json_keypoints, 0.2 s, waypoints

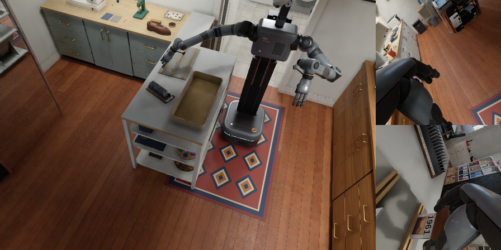R 205 -833 69, 1 -51 -86, 99 -13 9, 35, tips 17 10 123, 27 81 125, 6 43 74, -13 40 67. L 570 207 380, 0 0 -100, -100 0 0, 96, tips 17 13 122, 29 -106 123, 6 -107 125, -18 -107 121. Base. Camera 1910 -187 1583, -59 -13 -79, -29 96 6
{"right": {"points": [203.8, -771.2, 172.4, 178.1, -829.0, 66.7, 232.8, -836.1, 71.8], "thumb": [17.1, 10.4, 123.4], "index": [26.7, 81.5, 125.0], "middle": [5.6, 43.3, 74.3], "ring": [-13.1, 40.5, 66.7]}, "left": {"points": [570.2, 207.4, 500.0, 512.2, 207.3, 380.0, 628.2, 207.3, 379.9], "thumb": [16.9, 12.7, 122.0], "index": [29.1, -106.0, 123.5], "middle": [5.6, -106.9, 124.6], "ring": [-18.0, -107.0, 121.0]}, "base": [0.0, 0.0, 0.000]}

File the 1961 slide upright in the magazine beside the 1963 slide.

{"right": {"points": [204.8, -772.0, 164.1, 179.0, -828.9, 58.0, 233.5, -836.0, 62.9], "thumb": [17.2, 12.0, 123.4], "index": [26.6, 80.1, 125.0], "middle": [5.6, 43.5, 73.8], "ring": [-13.2, 40.5, 66.8]}, "left": {"points": [570.3, 207.5, 499.9, 512.3, 207.4, 379.9, 628.3, 207.4, 379.9]}, "base": [0.0, -0.1, 0.000]}
